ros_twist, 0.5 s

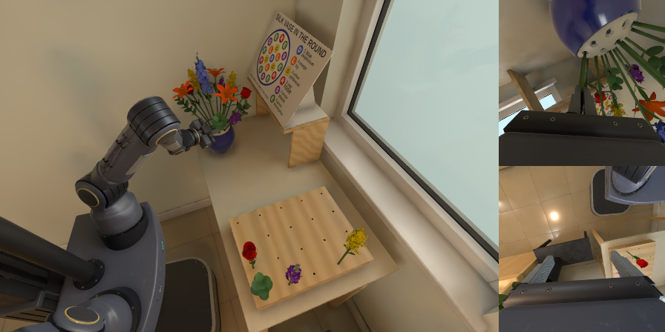R 283 -377 409, 0 0 -100, 0 100 0, 110. L 450 476 146, 78 55 -30, -33 77 54, 5. Base. Camera 458 -298 806, 8 63 -77, 98 -20 -6

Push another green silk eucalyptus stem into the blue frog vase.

right_twist: {linear: {x: 0.000, y: 0.000, z: 0.000}, angular: {x: 0.00, y: 0.00, z: 0.00}}
right_gripper: {position: 0.110}
left_twist: {linear: {x: -0.004, y: 0.032, z: -0.047}, angular: {x: 0.00, y: 0.00, z: 0.00}}
left_gripper: {position: 0.000}
cmd_vel: {linear: {x: 0.000, y: 0.000}, angular: {z: 0.000}}
